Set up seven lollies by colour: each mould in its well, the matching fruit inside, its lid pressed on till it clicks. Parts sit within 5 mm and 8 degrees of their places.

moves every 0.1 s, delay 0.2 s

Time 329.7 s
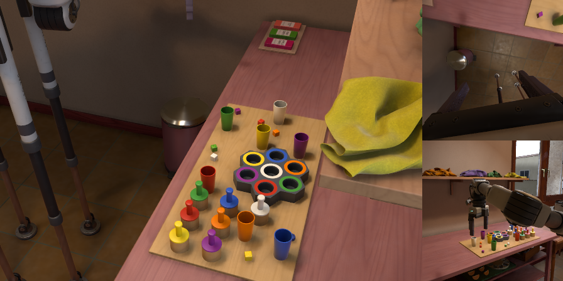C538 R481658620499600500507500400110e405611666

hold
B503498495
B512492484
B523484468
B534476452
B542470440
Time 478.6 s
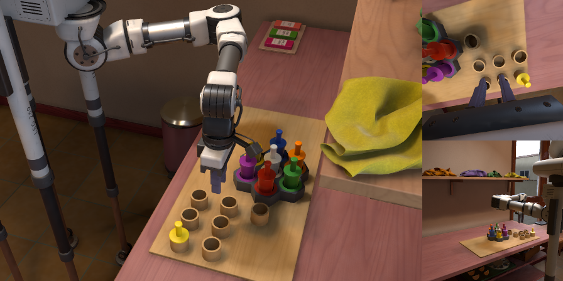C538 R494690441501600501468501405028e508630532

R459516470499500501500
R469513477
R481511486
R492506493500500500500
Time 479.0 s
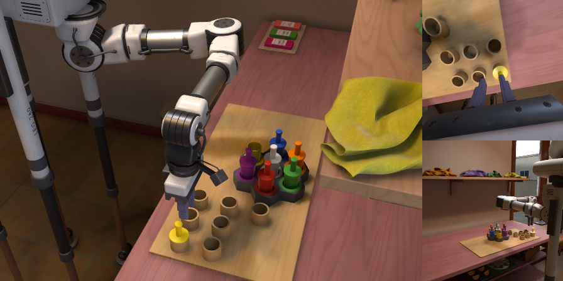C538 R480696430500600500468500405028e507632517

hold
hold
hold
R500500500
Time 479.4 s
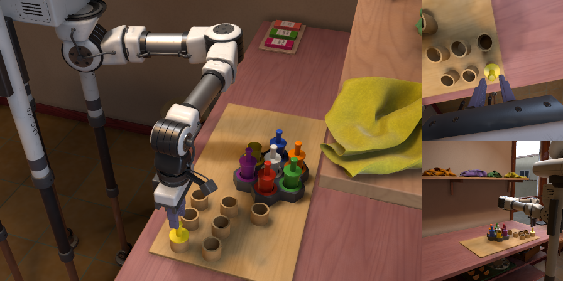C538 R478697429500600500468500405028e507633514

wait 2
R500509501
R501518501500500500497
R501524501
R501524500
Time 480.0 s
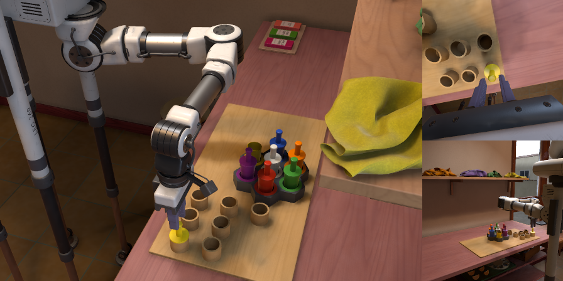C538 R478701429500600500468500405028e507634514

R500519500
R500513500
R500506500500500500497
hold
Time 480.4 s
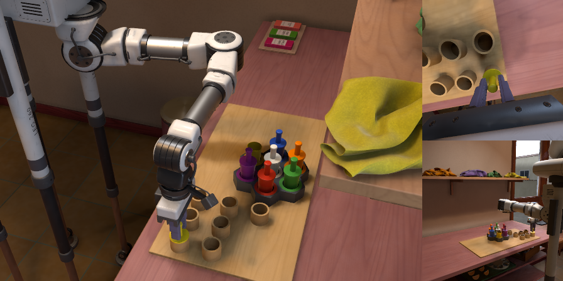C538 R479708429500600500468500405025e507638514

R500500500500500500497
hold
R500500500500500500497
hold
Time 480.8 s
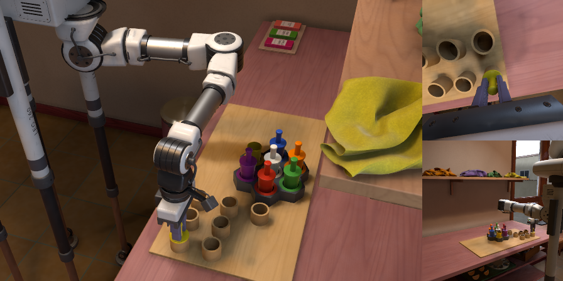C538 R479709429500600500468500405017e507639514

R500499500500500500497
R500493500
R500484501500500500497
R502469504
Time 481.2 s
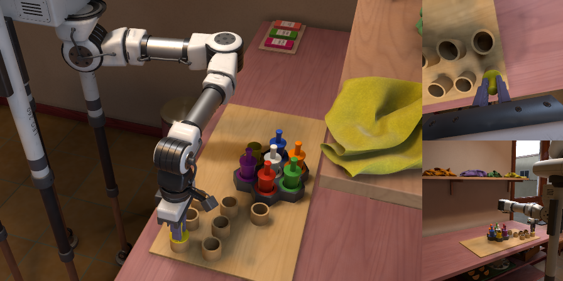C538 R479708429500600500468500405017e507638514

R506458509
R512454517
R518457526
R523465534
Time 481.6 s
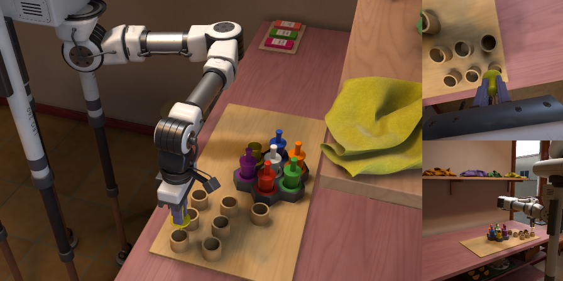C538 R482690434500600500468500405017e507630519

R527472538
R529479542
R531484543
R531488544e492501547
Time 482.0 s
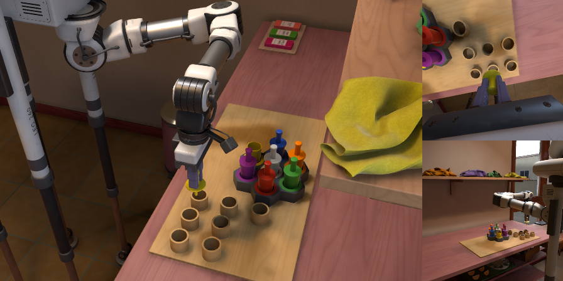C538 R492680447500600500468500405017e507624537

R532491545e490503547
R532493545e488503545
R532494546e486502543
R531496545e485503539
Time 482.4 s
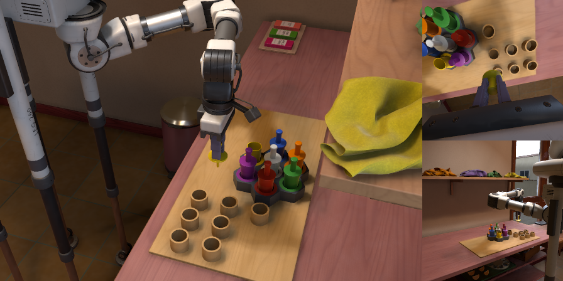C538 R505676466500600500468500405017e503625556

R532497545e484504537
R532502545e484508534
R531509544
R526521538
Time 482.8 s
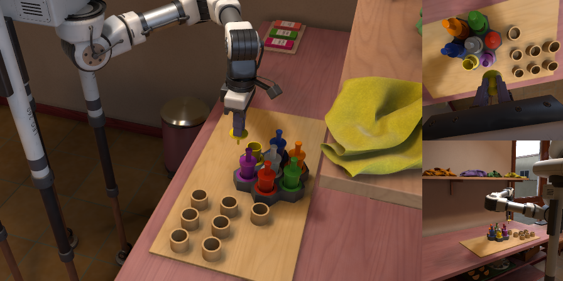C538 R519675486499600500468500405017e496627571

R520529529
R512528517
R506521507
R501515501
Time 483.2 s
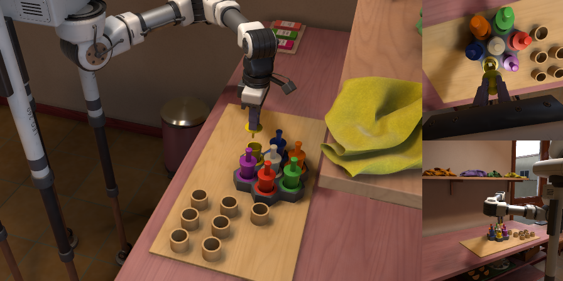C538 R526686497499600500468500405017e492634580

R500511500
R500506500
R500502500
hold
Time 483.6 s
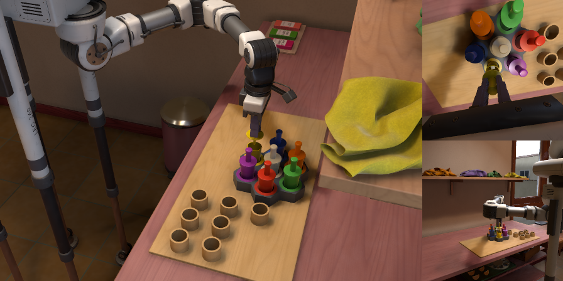C538 R527690497500600500468500405017e492636580

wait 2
R500508500
R500516499
R500519499
R500516499
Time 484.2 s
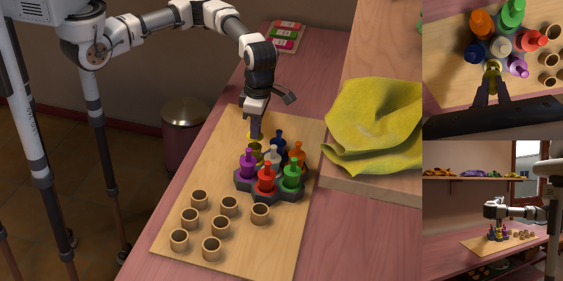C538 R527693497500600500468500405017e492637580

R500512500
R500509500
R500509500
R500510500
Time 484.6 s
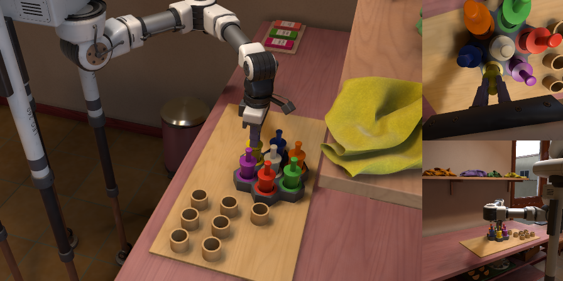C538 R527698496500600500468500405017e492640580

R500512500
R500515500
R500516500
hold
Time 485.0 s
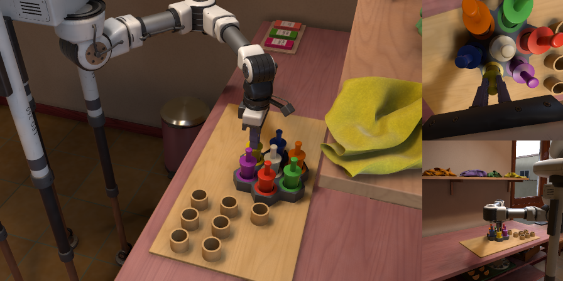C538 R527699496501600500468500405018e492641580

hold
R500508500
R500502500501500501511
R500501500
R500501500500500500500
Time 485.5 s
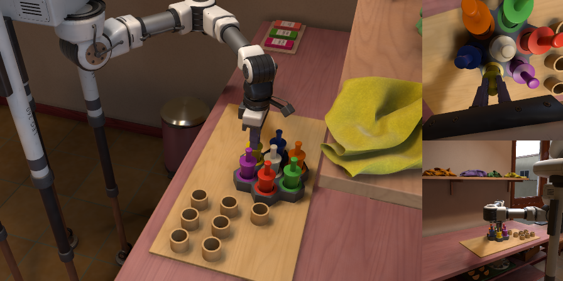C538 R527699496500600500468500405017e492640580

hold
hold
R500501500
hold
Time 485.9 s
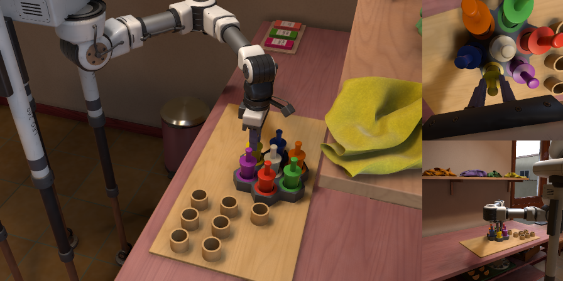C538 R527699496500600500468500405028e492640580

hold
R500493500
R499483500
R495469501
R488460503500500500540
R474461506500500500540
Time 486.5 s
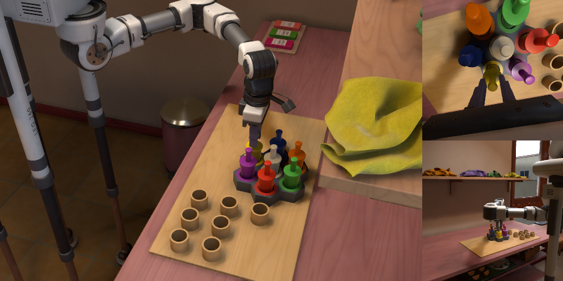C538 R525690497500600500468500405028e492637580

R461470509500500500540
R451481512500500500540e482494521
R447489513500500500540
R446495513500500501540
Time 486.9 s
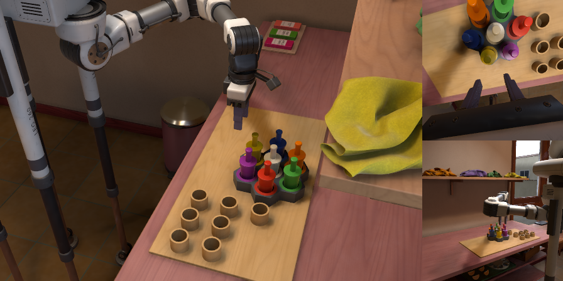C538 R512680500501600500468500405062e486630586

R449498511500500501533
R461499509
R475500506
R488501503
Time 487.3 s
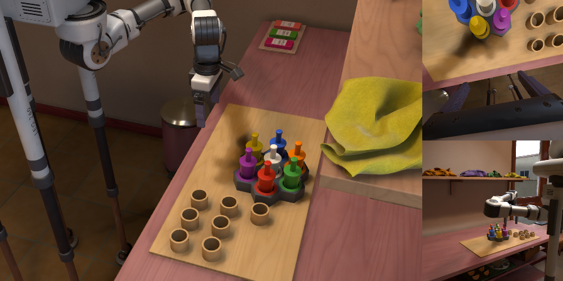C538 R491678505501600500468500405110e479630594

hold
hold
hold
hold
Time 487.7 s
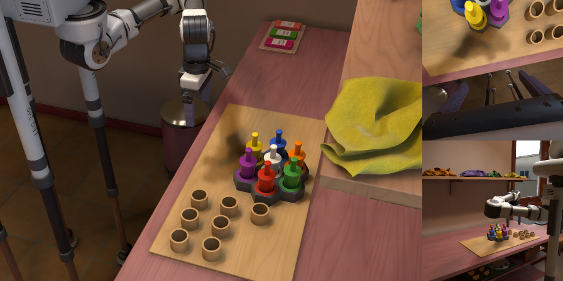C538 R489678506500600500468500405110e478630595

hold
hold
hold
hold
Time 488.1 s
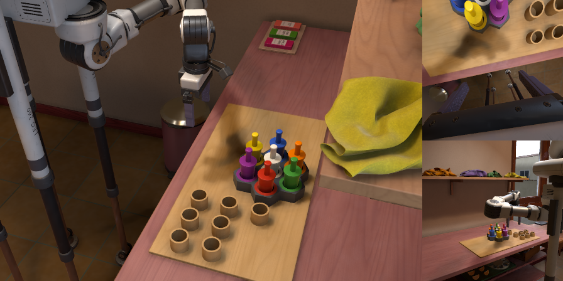C538 R489678506500600500468500405110e478630595

hold
hold
hold
hold
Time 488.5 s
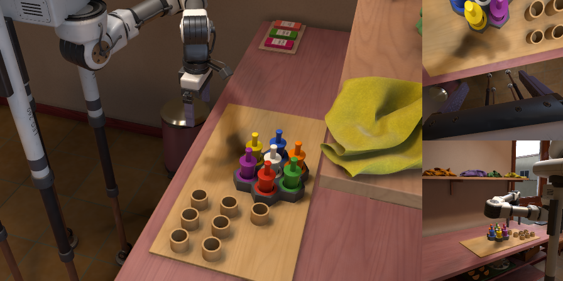C538 R489678506500600500468500405110e478630595

done
